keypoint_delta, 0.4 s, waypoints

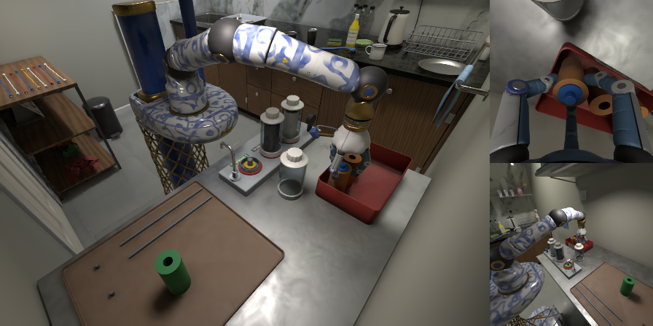R 253 475 485, 1 100 1, 71 -1 70, 43, tips 0 -30 145, 26 15 145, -25 15 145. Base. Camera 582, -3 67 74, 100 4 0

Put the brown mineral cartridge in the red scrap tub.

R500504500511500510490501489t500519493i476486488m522484488 B500500500
